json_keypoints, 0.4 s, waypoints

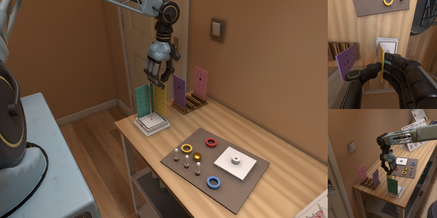R 621 393 1036, -12 3 -99, -99 0 12, 0, tips 0 -12 175, 30 9 177, 0 9 178, -30 9 177. Base. Camera 158 -308 1474, 46 68 -57, 81 -58 -3
{"arm": {"points": [634.9, 389.5, 1154.9, 630.5, 393.0, 1034.7, 610.6, 393.0, 1037.1], "thumb": [0.0, -11.9, 175.2], "index": [30.3, 9.4, 177.3], "middle": [0.0, 9.3, 177.6], "ring": [-30.3, 9.4, 177.4]}, "base": [0.0, 0.0, 0.000]}

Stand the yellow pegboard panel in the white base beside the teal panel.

{"arm": {"points": [631.8, 389.0, 1149.1, 627.4, 392.3, 1028.8, 607.6, 392.4, 1031.2], "thumb": [0.0, 10.2, 164.1], "index": [30.3, -2.6, 172.3], "middle": [0.0, -2.6, 171.9], "ring": [-30.3, -2.5, 171.8]}}
